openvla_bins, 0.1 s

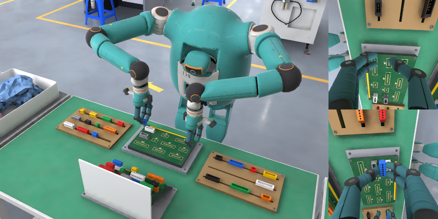R -88 39 1278, 1 78 63, 45 -57 69, 10, tips 0 -14 145, 12 12 146, -12 12 146. L 112 126 1205, 1 78 62, -46 56 -69, 26, tips 0 22 145, 12 -21 146, -12 -21 146. Base. Camera 880, 2 -81 -58

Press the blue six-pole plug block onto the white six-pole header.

135 129 131 128 128 128 0 128 128 128 128 128 128 128 128 128 143 134 120 128 128 128 52 128 128 128 128 128 128 128 128 128 128 128 128
